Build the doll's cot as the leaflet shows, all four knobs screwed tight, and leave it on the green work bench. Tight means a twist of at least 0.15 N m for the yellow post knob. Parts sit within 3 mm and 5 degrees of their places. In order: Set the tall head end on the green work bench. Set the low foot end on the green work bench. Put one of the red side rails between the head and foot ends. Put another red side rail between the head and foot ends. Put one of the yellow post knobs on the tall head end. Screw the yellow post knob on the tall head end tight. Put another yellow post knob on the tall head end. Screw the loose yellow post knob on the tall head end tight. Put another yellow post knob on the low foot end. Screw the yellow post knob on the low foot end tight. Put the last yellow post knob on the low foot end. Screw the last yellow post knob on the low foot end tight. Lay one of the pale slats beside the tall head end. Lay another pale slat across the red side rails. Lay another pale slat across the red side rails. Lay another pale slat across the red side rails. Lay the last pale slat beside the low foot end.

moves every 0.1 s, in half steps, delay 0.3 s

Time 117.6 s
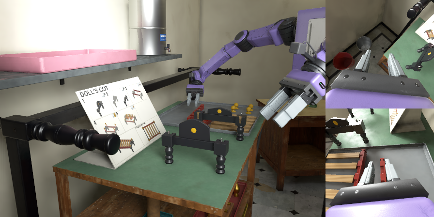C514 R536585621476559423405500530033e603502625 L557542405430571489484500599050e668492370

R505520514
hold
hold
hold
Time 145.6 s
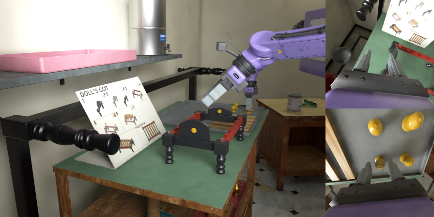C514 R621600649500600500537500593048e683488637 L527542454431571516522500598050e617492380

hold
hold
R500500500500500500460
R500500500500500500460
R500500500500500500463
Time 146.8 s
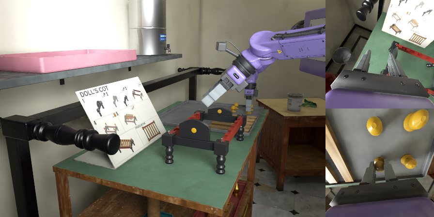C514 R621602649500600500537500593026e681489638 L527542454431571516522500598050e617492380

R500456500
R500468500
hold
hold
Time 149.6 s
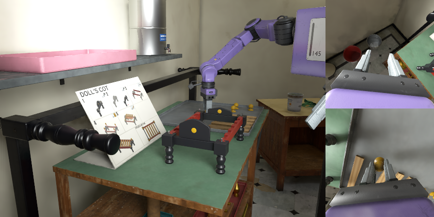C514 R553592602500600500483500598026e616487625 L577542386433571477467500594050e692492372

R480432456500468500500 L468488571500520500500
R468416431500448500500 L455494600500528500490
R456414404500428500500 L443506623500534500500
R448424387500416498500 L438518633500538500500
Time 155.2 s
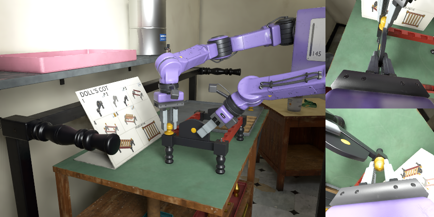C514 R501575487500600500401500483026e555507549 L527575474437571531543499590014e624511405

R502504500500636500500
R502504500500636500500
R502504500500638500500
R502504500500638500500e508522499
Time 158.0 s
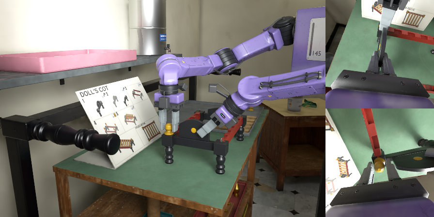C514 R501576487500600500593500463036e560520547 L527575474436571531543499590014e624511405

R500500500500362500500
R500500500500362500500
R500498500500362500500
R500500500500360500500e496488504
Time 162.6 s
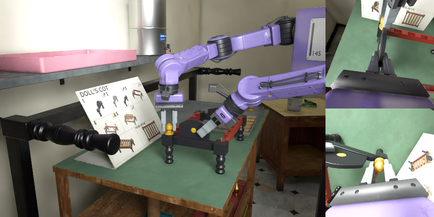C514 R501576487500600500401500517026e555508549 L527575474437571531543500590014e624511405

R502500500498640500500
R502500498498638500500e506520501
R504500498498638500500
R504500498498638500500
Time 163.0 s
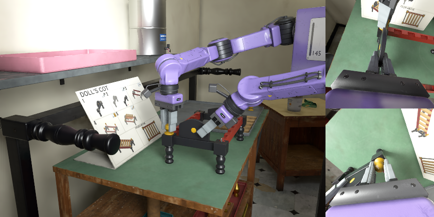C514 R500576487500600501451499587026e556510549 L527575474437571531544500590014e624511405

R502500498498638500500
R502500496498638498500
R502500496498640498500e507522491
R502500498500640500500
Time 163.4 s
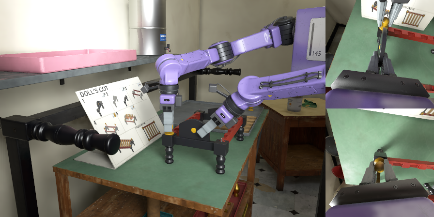C514 R500576487499600500537500593026e557513549 L527575474437571531544500590014e624511405

R502500498500638500500
R502500498500638500500
R502500498500638500500
R502500498500638500500
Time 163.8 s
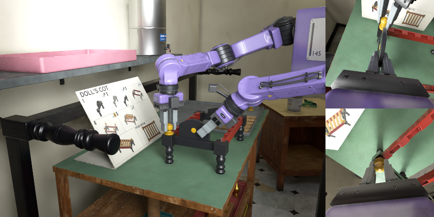C514 R501576487500600500596500529026e558517548 L527575474437571531543499590014e624511405

R502500498498630500500
R500500498498590500500
R500500500498544500510
hold
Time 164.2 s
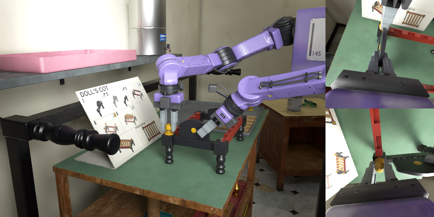C514 R501576487500600501583501445026e560520547 L527575474436571531543499590014e624511405

R500500500
hold
R500500500500490500500
R500500500500450500500e500498500
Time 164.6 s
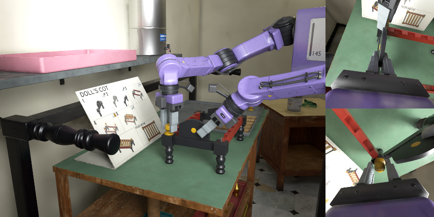C514 R501576487500600500564500423036e560520546 L527575474436571531543500590014e624511405

R500500500500404500500
R500500500500372500500
R500500500500362500500
R500500500500362500500
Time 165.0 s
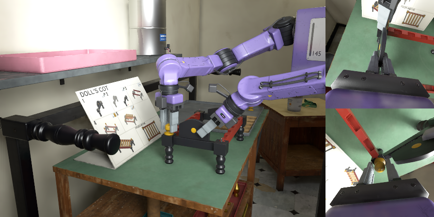C514 R501576487500600500577500436036e560520547 L527575474436571531543500590014e624511405

R500498500500362500500
R500498502500362500500
R500500500500362500500e494488501
R500500500500360500500
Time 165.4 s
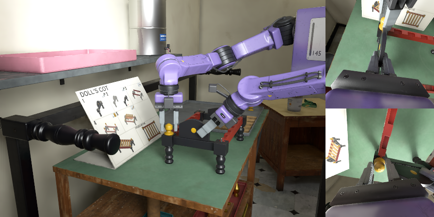C514 R501576487500600500598500517036e558516548 L527575474436571531543500590014e624511405

R500500500500360500500
R500498500500362500500
R500498500500362500500
R500500500500362500500
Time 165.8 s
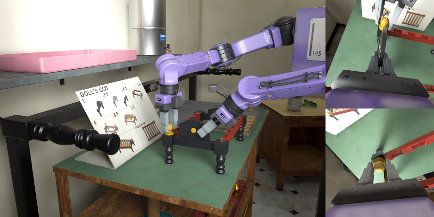C514 R501576487500600500548500588036e557513549 L527575474436571531543500590014e624511405

R500500500500362500500
R500500500500362500500e498490502
R500500500500360500500
R500500500500360500500
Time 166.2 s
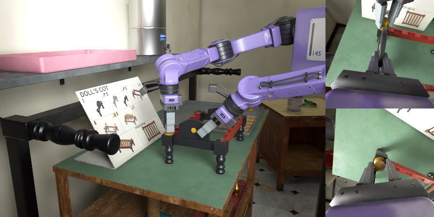C514 R501576487500600500462500593036e556510549 L527575474436571531543500590014e624511405

R500500500500362500500
R500500500500362498500
R500500500500362498500
R500498500500360500500e498492502
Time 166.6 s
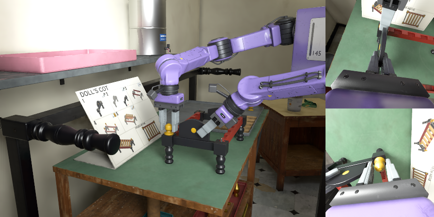C514 R501576487499600500404499528036e555507549 L527575474436571531543500590014e624511405

R500498500500362500500
R500500500500362500500
R500500500500362500500
R502500500500360498500
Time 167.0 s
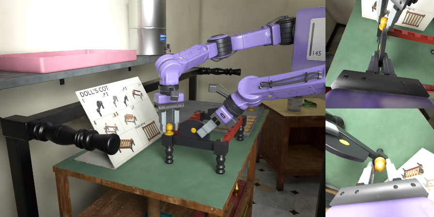C514 R501576487500600500418500443036e555505549 L527575474436571531543500590014e624511405

R500498500500368500500
R500500500500410500500
R500500500500458500500
hold
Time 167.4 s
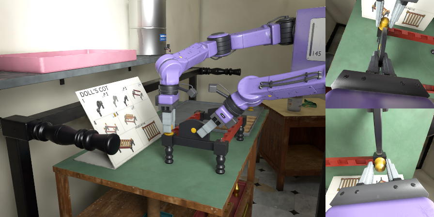C514 R501576487500600500492500400036e554502549 L527575474436571531543500590014e624511405

hold
hold
hold
hold
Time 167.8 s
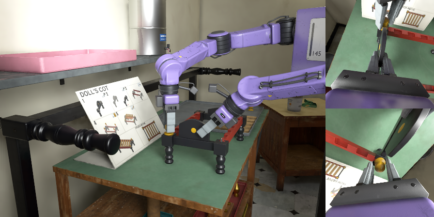C514 R501576487500600500521500402036e554502549 L527575474436571531543500590014e624511405

R500500498
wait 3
R500500500500500500464
hold
hold
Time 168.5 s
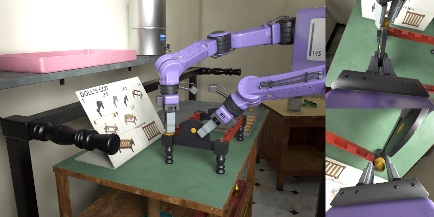C514 R501576487500600500520500402036e554502549 L527575474436571531543500590014e624511405

hold
R500500498500508500500
R500500498500550500500e502510500
R500500500500596500500
R500500500500628500500
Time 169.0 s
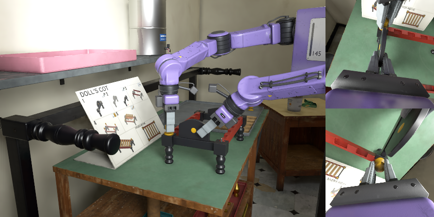C514 R501576487500600500520500402026e554502549 L527575474436571531543499590014e624511405

R502500500500636500500
R502500500500638500500
R502500500500638500500e504516502
R502500500500640500500
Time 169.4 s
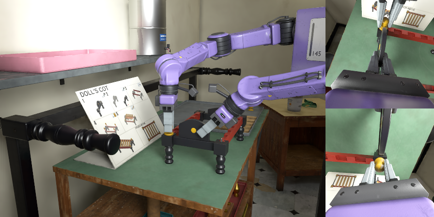C514 R501576487500600500461500408026e555504549 L527575474437571531543499590014e624511405

R502500500500640500500
R502500500498640500500
R502500500498638500500
R502500498500638500500
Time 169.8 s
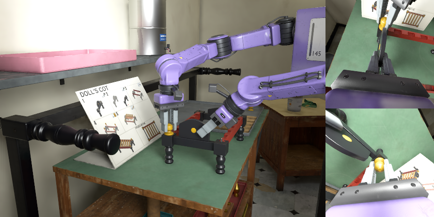C514 R501576487500600500404500472026e555507549 L527575474437571531543500590014e624511405

R502500498500638500500e504518496
R502500498500640500500
R502500498498640500500
R502500498498638500500
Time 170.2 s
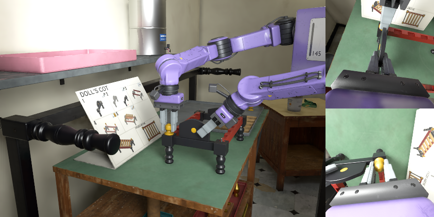C514 R501576487500600500418499557026e556509549 L527575474437571531543500590014e624511405

R502500498498638500500
R502498498498638500500e506520499
R504498498498640500500
R504498498498638500500
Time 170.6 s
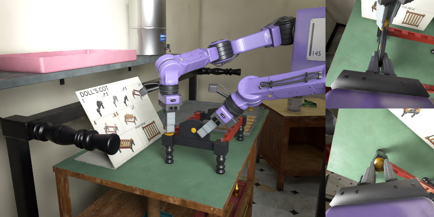C514 R500576487500600500493500600026e556512549 L527575474437571531543500590014e624511405

R502498498498638500500
R502498496498638500500
R502498496500640500500
R502498498500640500500e509522491
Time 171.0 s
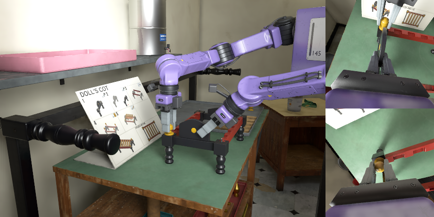C514 R501576487499600500565500576026e557514549 L527575474437571531543500590014e624511405

R502500498498638500500
R502500498498638500500
R502498498498630500500
R502498498500590500500
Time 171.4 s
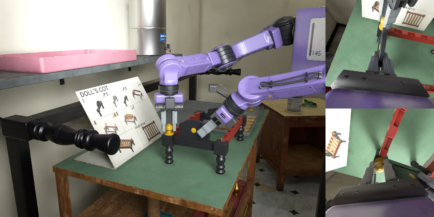C514 R501576487500600501599500485026e559519547 L527575474437571531543499590014e624511405

R502498498500544500510
hold
hold
L500500500
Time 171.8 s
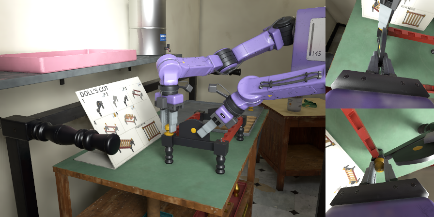C514 R501576487500600501565501424026e560521546 L527575474437571531543500590014e624511405

R500500500498490500500
R500500500500452500500
R500500500500410500500
R500498500500382500500
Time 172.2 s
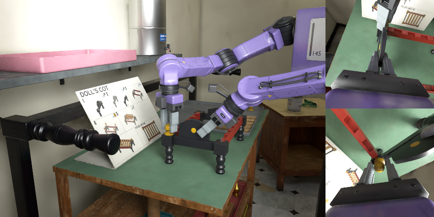C514 R501576486500600500564501423036e560521546 L527575474437571531543500590014e624511405

R500500502500374498500
R500500500500372498500
R498500500500372500500e496488504
R500498500500372500500
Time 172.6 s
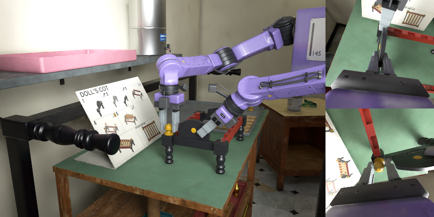C514 R501576486500600500595500469036e559518547 L527575474437571531543500590014e624511405

R500500500500372500500
R500500500500372500500
R500500500500372500500
R500500500500372500500
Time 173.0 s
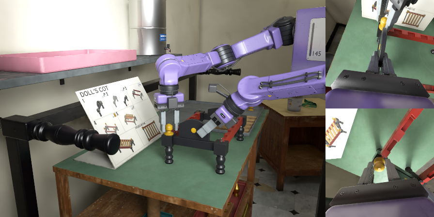C514 R501576486500600500592500540036e558516548 L527575474437571531543500590014e624511405

R500498500500372500500
R500500500500372500500e498490504
R500498500500372500500
R500500500500372500500
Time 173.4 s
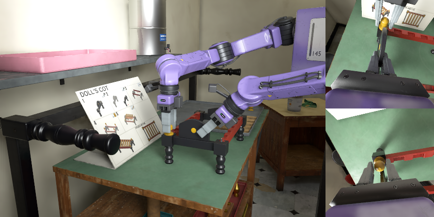C514 R501576486500600500533500594036e557513548 L527575474437571531543500590014e624511405

R500498500500372500500
R500500500500372498500
R500500500500378498500
R500500500498416500500
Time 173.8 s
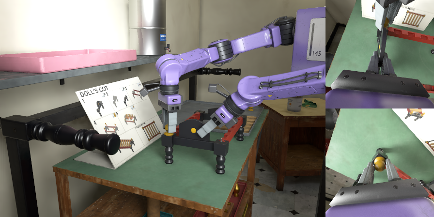C514 R501576487500600500445499583036e556509549 L527575474437571531543500590014e624511405

R500500500
hold
hold
hold
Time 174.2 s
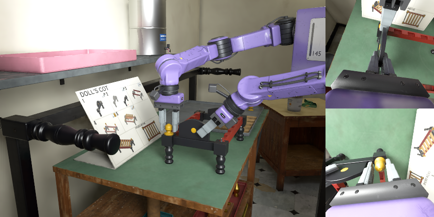C514 R501576487500600500405500531036e555507549 L527575474437571531543499590014e624511405

R500500500500500500464
hold
hold
hold
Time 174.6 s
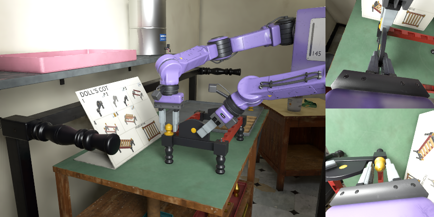C514 R501576487500600500405500530026e555507549 L527575474437571531543500590014e624511405

R502498498500524498500
R502498498500568498500e504512498
R502498498500606500500
R502498500500626500500
R502498500500630500500
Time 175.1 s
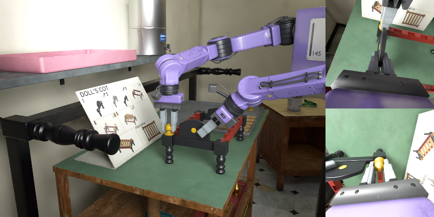C514 R501576487500600500408500538026e555508549 L527575474437571531543499590014e624511405

R502500500500630500500
R502500498500628500500
R502498498498628500500e504520496
R502498500498628500500
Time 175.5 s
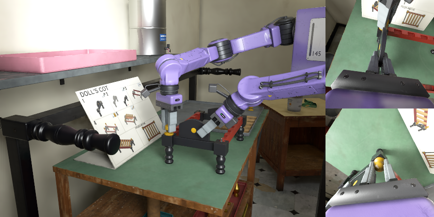C514 R501576487499600500462499592026e556510549 L527575474437571531543499590014e624511405

R502498500498628498500
R502498500500630498500
R502498500500630500500
R502498500500630500500
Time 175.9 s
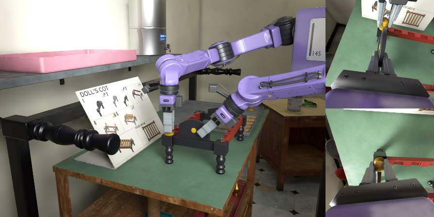C514 R501576487499600500541500591026e557514549 L527575474437571531543500590014e624511405

R500498500500630500500
R500498500500630500500e509522493
R502500500500630500500
R502500500500630500500
